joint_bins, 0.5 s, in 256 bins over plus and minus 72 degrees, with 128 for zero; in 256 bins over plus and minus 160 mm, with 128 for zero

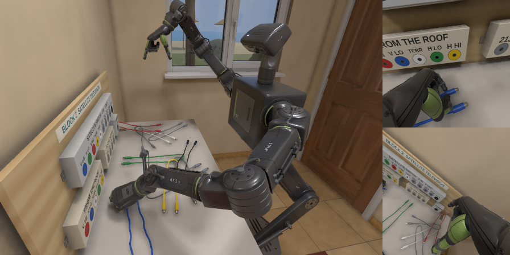R joints 144 53 -95 94 -79 97 -139, 431 -273 457, 0 0 -100, 100 0 0, 72, tips 15 -12 123, 15 105 124, 6 44 75, -10 40 66, -21 39 60. L joints 81 42 -105 91 42 -34 101, 597 128 1, 10 -49 -87, -98 -21 0, 2, tips 18 -34 107, 18 -57 108, 7 -45 63, -10 -42 56, -22 -42 51. Torso joints 377. Base. Camera 478 693 574, -20 -87 -45, -98 21 3

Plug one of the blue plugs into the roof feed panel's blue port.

128 128 128 128 128 128 128 191 128 128 128 128 128 128 128 128 128 128 128 128 128 128 128 134 130 131 134 136 115 131 0 128 128 128 128 128 128 128 128 128 128 128 128 128 128 128 128 128 128 128
